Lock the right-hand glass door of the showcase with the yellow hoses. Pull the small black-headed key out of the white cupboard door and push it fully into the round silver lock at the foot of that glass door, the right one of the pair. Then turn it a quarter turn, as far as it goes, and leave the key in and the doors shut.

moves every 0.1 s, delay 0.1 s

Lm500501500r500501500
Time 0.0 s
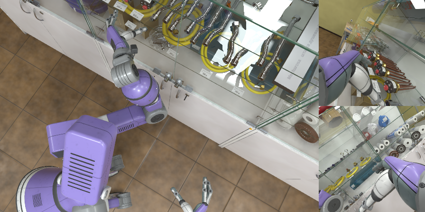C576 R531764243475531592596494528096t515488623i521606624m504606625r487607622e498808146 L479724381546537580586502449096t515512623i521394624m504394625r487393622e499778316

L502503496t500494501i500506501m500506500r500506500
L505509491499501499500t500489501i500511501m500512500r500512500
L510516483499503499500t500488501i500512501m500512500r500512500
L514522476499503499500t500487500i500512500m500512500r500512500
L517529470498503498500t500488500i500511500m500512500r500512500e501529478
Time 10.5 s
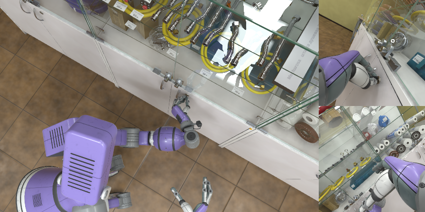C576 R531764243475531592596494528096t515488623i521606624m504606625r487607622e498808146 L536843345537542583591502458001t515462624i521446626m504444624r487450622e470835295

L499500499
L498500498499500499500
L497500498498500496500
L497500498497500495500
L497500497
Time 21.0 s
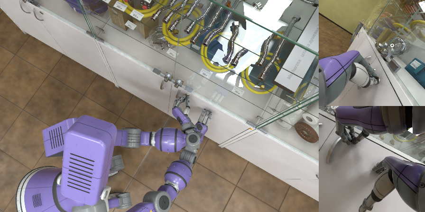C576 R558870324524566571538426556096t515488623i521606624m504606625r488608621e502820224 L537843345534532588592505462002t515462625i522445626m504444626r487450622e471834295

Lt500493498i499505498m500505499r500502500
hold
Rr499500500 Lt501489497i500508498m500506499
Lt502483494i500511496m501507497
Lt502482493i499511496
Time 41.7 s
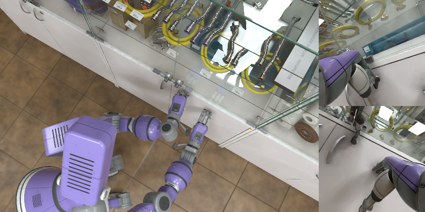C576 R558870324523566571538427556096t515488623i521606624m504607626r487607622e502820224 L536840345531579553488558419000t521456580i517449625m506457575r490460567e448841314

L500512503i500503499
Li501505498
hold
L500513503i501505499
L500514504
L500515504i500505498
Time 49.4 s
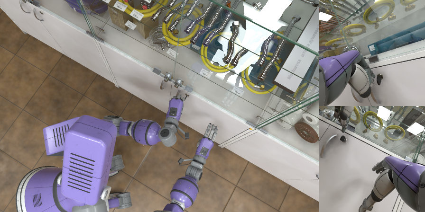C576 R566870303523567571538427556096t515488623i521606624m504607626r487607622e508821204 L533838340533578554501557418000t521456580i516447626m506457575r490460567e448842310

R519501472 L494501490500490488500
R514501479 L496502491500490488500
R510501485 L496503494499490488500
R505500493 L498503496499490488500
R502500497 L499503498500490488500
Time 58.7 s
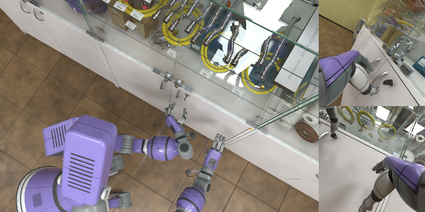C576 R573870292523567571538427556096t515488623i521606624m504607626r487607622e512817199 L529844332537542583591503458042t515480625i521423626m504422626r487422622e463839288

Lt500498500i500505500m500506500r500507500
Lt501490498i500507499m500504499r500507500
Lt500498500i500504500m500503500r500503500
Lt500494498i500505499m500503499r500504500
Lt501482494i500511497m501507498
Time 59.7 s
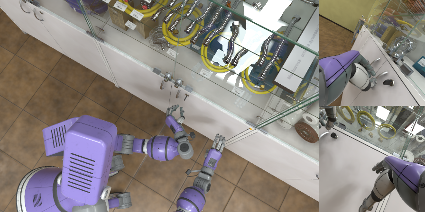C576 R573870292523567571538427556096t515488623i521606624m504607626r487607622e512817199 L529844332537542583591503458012t516465623i521439624m504437625r487436622e463839288

hold
L504501507
L508501513e507496510
L510500517e509494516
L510500518e509493515
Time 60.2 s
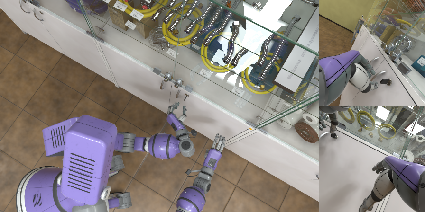C576 R573870292523567571538427556096t515488623i521606624m504607626r487607622e512817199 L531844336537542583591503458020t515471624i521436625m504436625r487436622e464838290

L510500516499500500500
L509500515
L507500512
L505501509
L503500504
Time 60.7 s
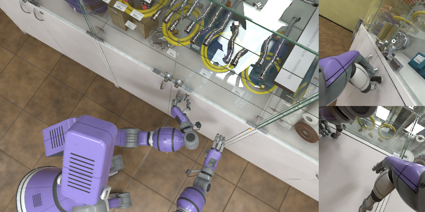C576 R573870292523567571538427556096t515488623i521606624m504607626r487607622e512817199 L536844344536542583591503459020t515471624i521436625m504436625r487436622e469835295

hold
hold
Lt500498500i500503500m500502500r500504500
Lt500496500i500505500m500504500r500506500
Lt500496500i500505500m500504500r500506500
Lt500496500i500505500m500505500r500506500
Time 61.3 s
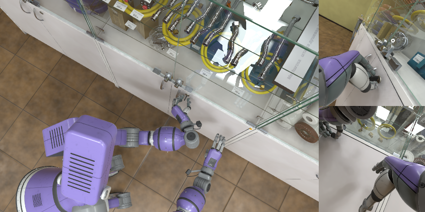C576 R573870292523567571538427556096t515488623i521606624m504607626r487607622e512817199 L536844345537542583591503458016t515469624i521438625m504438625r487439622e469835295

Lt500497500i500505500m500505500r500506500
Lt500497500i500505500m500505500r500506500
Lt500497500i500506500m500505500r500505499
Lt500496500i500505500m500505500
Li500501500m500500499
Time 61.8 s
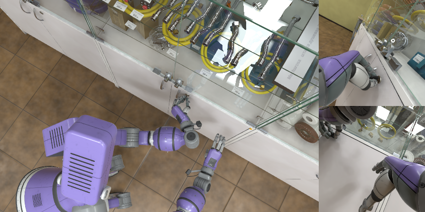C576 R573870292523567571538427556096t515488623i521606624m504607626r487607622e512817199 L536844345536542583591503459003t515464624i521446626m504445626r487449622e469835295

Lt501493497i500506497m500503498r500503500
Lt502478491i499514494m500507496
Lt504467482i498522489m501512494
Lt505465481i498523488m501512494
Lt505465481i497524488m501512494r500501500
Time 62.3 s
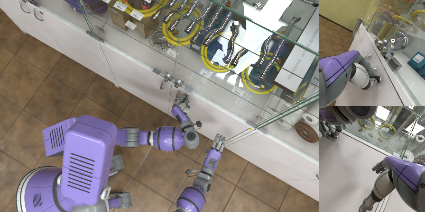C576 R573870292523567571538427556096t515488623i521606624m504607626r487607622e512817199 L536844345536542583591503458000t515461623i521448626m504446625r487452621e469835295

Lm500513494
hold
hold
L500500500497500494500
L499500501493500488500
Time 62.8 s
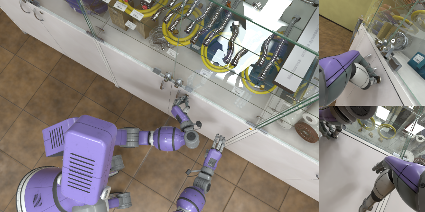C576 R573870292523567571538427556096t515488623i521606624m504607626r487607622e512817199 L536844345536542583591503459000t515461623i522448626m504446625r487453621e469835295

L499500501491500485500
L499500501491500485500
L499500501491500485500e491506503
L499500500492500486500t508464481i497521489m501515492
L500501500495500491500
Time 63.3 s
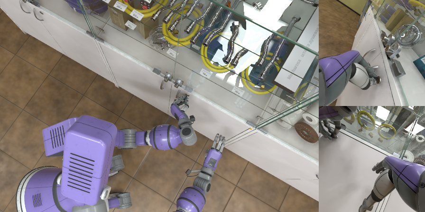C576 R573870292523567571538427556096t515488623i521606624m504607626r487607622e512817199 L536844345547544577588474461000t513461623i522450625m504444626r487453621e466837295

hold
L500500500t509464480i497520489m497517490
hold
L500500500501501501500
L501500499504501506500
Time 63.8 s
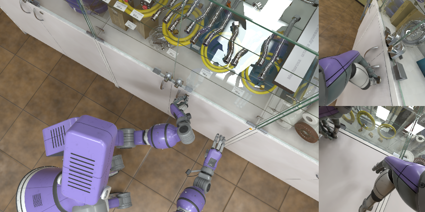C576 R573870292523567571538427556096t515488623i521606624m504607626r487607622e512817199 L536844345550543575586466462000t513462624i522450625m510445626r487453621e465838295

L501499499507500511500t510464480i497519490m495517491
L502499499508500514500
L502500499509500515500
L502500499509500516500
L502500499509500516500t510465480i497522489m497516491e508494506
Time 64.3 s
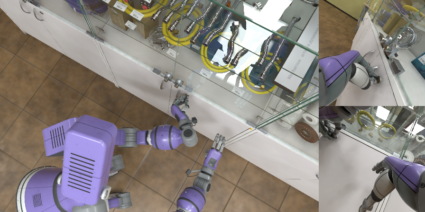C576 R573870292523567571538427556096t515488623i521606624m504607626r487607622e512817199 L536844345542543580590488459000t515461623i522449625m508445626r487453621e468836296

L502500499510500516500
L501500499510501516500i497524487
L501499499509501515500
L502499499508500514500
L502499499508500513500
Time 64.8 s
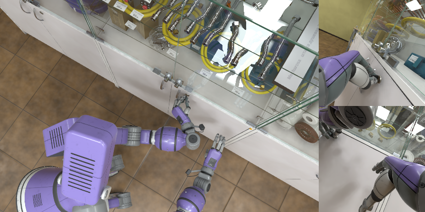C576 R573870292523567571538427556096t515488623i521606624m504607626r487607622e512817199 L536844345530539587589522460000t517460623i521447626m508447625r487453621e471833297

L502499499507500512500
L501499499504500507500t506467482i497527486m498513492
hold
L501498500t505467482m500509495
Lm503504497
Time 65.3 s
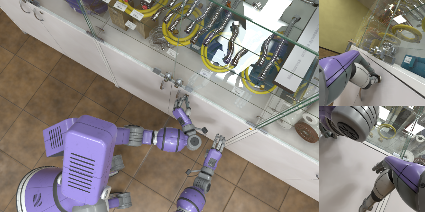C576 R573870292523567571538427556096t515488623i521606624m504607626r487607622e512817199 L536844344523535591584541463000t519460623i522445626m502450624r487453621e474832297

L501498500500501498500
L501498500497500493500t503467482m501507496
L500497501493500488500
L499497501491500485500
L499497501491500484500i497528485m500509495
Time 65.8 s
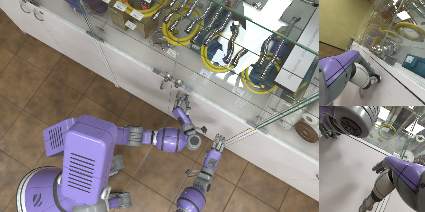C576 R573870292523567571538427556096t515488623i521606624m504607626r487607622e512817199 L536844344526538589587531461000t518459623i522445626m504448624r487453621e473833297

L499498501491500484500
L499498501492500486500
L501499500495500491500
L503500498i498525487
L505500497
